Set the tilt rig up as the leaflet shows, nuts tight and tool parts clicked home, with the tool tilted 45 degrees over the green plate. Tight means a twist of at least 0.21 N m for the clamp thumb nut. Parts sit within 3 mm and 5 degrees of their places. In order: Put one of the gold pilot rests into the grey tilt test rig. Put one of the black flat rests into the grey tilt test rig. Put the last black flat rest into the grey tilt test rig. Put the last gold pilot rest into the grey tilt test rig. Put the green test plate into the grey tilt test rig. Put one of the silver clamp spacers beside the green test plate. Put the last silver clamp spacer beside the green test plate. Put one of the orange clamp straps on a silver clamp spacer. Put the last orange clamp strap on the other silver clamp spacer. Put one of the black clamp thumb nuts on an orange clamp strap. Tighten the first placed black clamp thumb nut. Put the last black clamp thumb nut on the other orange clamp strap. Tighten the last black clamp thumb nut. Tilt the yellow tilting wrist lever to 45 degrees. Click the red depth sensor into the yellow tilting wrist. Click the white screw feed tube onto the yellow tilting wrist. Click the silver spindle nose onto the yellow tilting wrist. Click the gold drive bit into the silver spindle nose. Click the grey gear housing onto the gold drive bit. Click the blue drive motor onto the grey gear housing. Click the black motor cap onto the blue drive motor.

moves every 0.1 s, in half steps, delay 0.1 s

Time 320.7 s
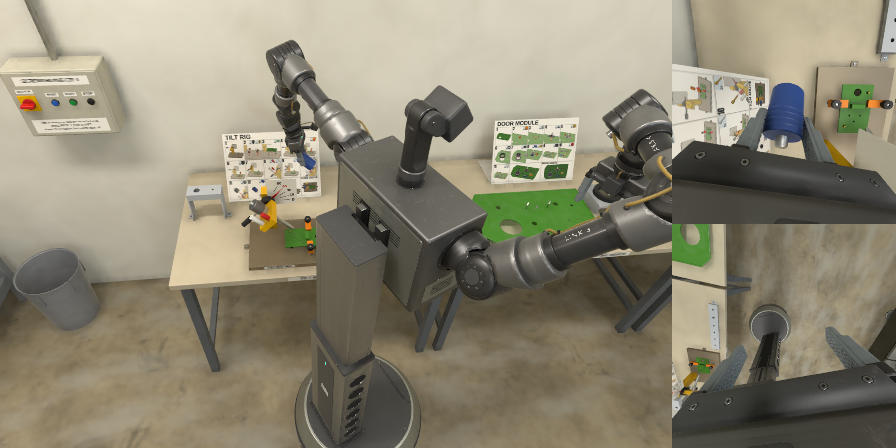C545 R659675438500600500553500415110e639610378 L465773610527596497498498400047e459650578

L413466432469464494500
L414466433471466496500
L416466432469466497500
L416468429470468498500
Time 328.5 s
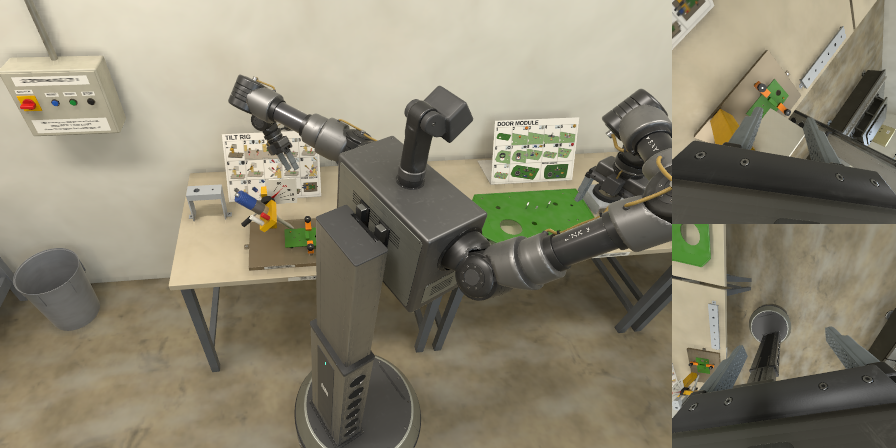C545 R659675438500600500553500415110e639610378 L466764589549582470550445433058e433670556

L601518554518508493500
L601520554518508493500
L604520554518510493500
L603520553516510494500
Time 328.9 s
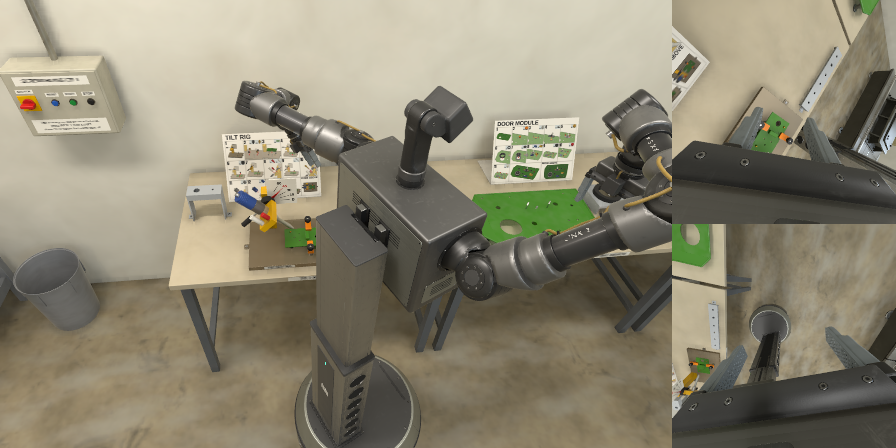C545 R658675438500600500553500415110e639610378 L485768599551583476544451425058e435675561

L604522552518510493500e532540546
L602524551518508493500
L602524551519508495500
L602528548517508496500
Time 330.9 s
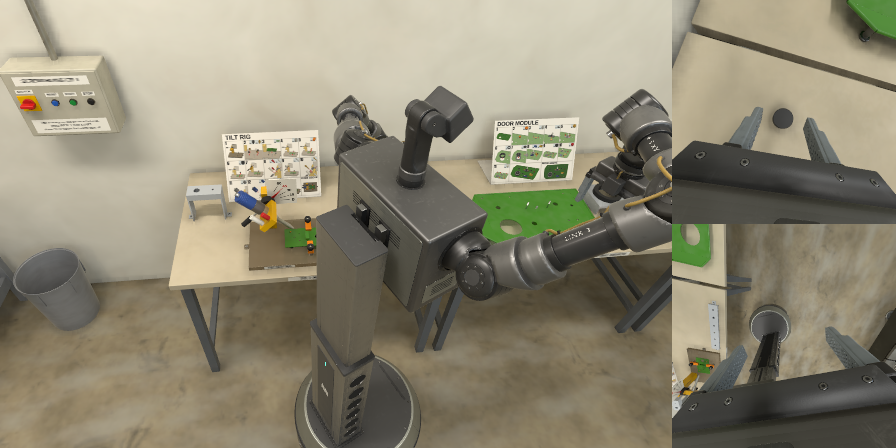C545 R659675438500600500553500415110e639610378 L586816638557582505512498401058e516712600

L504552489506500501500
L498536494503500500500
L497520500
L499510498
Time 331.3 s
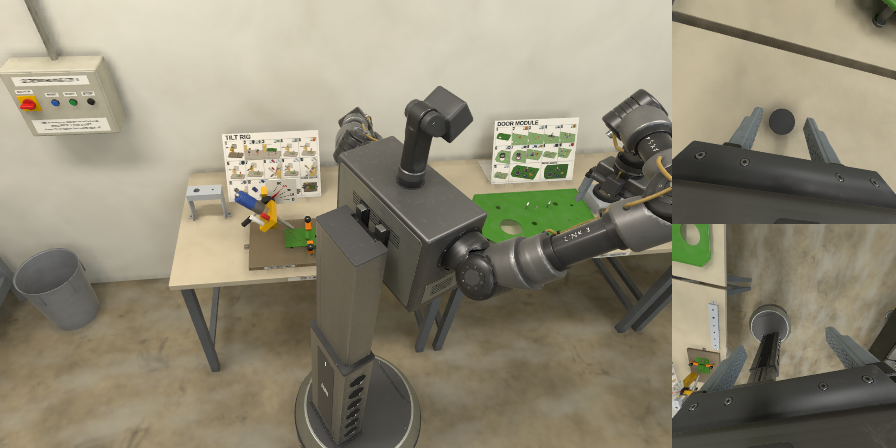C545 R658675438500600500553500415110e639610378 L586824636557582507512500401058e520720597

hold
hold
L498500501
hold
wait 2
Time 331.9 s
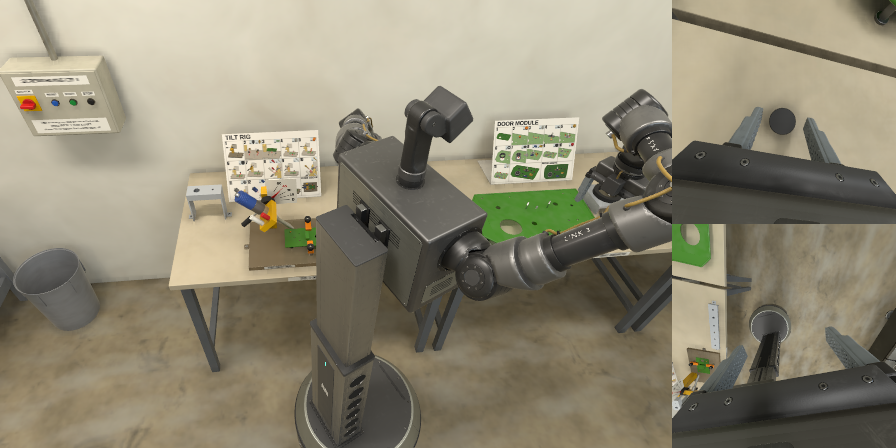C545 R659675438500600500553500415110e639610378 L586824636557582507512500401058e520720597

L500508500
L499516498
L499526498
L500532500
L502530499
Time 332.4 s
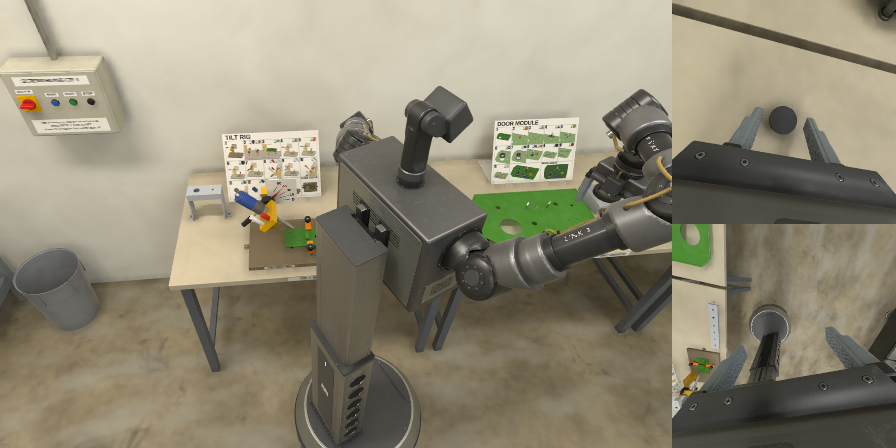C545 R659675438500600500553500415110e639610378 L586828636557582507512500401058e522725595

L500518500
L498510501
hold
hold
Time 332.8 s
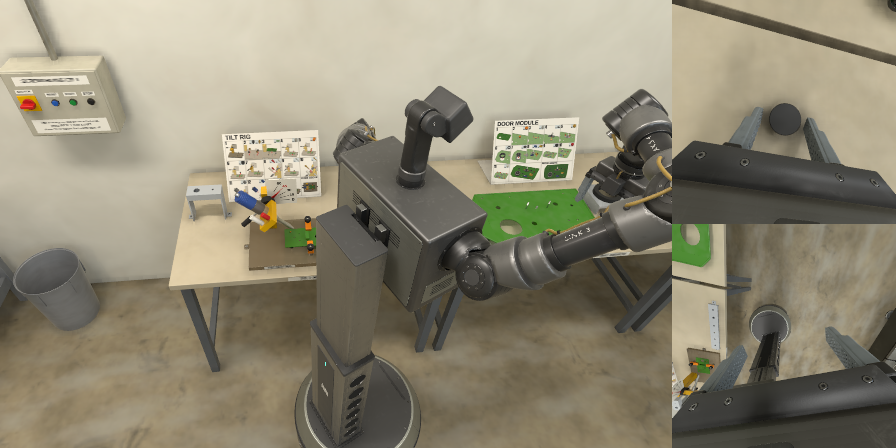C545 R659675438500600500553500415110e639610378 L586832636557582507512500401058e524728593

hold
L500500500500500500474
hold
L502502499
hold
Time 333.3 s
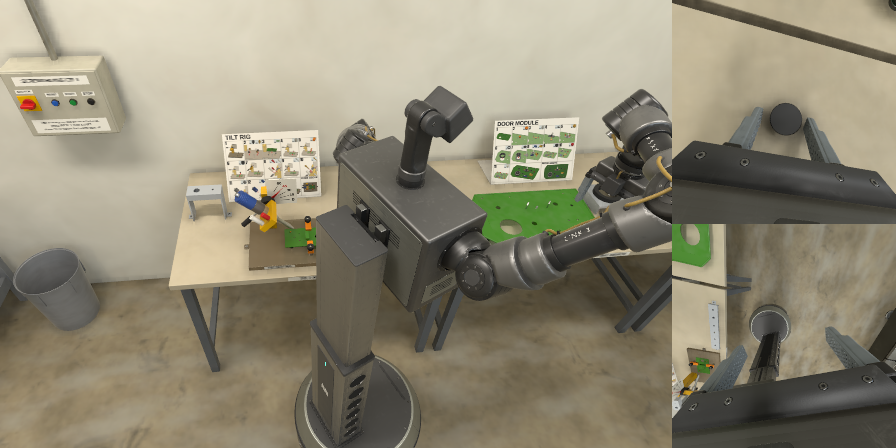C545 R659675438500600500553500415110e639610378 L586832637557582507512500401049e524728593

hold
hold
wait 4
L498484501
L495466504501502502500
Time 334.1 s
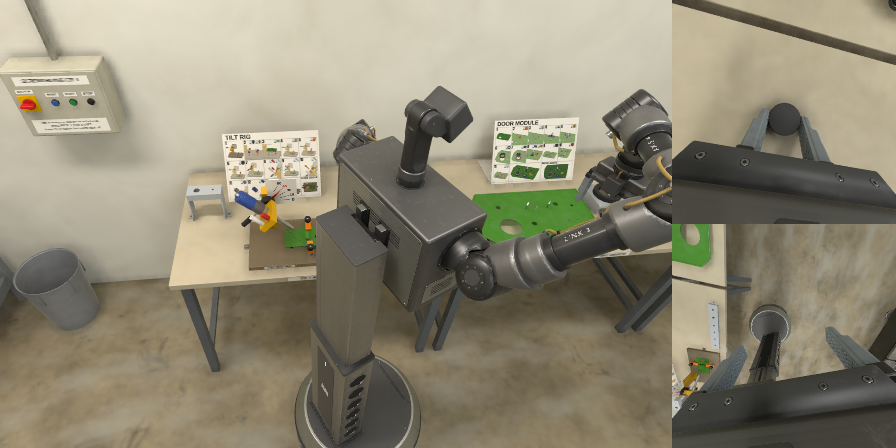C545 R659675438500600500553500415110e639610378 L586832636557582507512500401041e523727594

L485444510504508502500e474438529
L472430510504512502500e464426532
L452420508507518502500
L435420496508522504500
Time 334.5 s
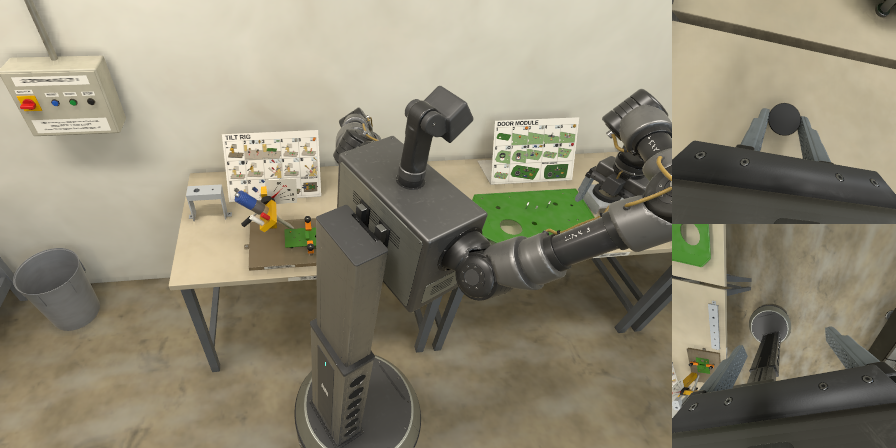C545 R659675438500600500553500415110e639610378 L582820638556582506506503400041e515713600

L420422488510524502500
L415426482510526502500e399434503
L411434477511528504500e394448491
L409436474511530504500
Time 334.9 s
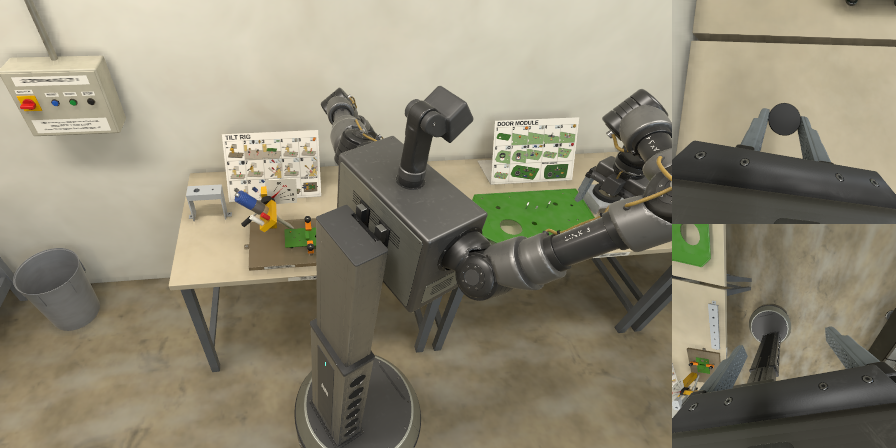C545 R659675438500600500553500415110e639610378 L566805635555583503488511401041e495698601

L406442471511530504500
L407446468510532502500
L404448465513532503500
L401448465513534503500
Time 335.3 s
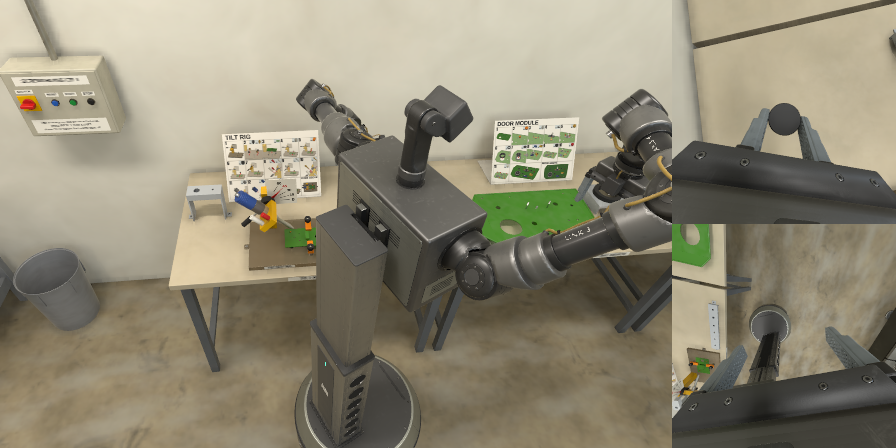C545 R659675438500600500553500415110e639610378 L547793629553585498467518407041e474690595

L401452462511536501500
L404454462511536501500
L401456462513536500500e419486445
L400456460513538500500e426486439
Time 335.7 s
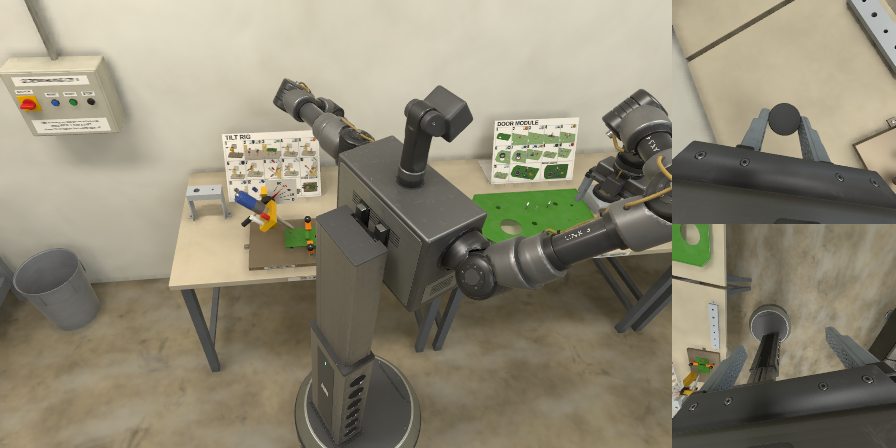C545 R658675438500600500553500415110e639610378 L527783621551586493446526420041e456686584

L400458457513538500500
L400460457513538500500
L400462457513538500500
L400462457513538500500
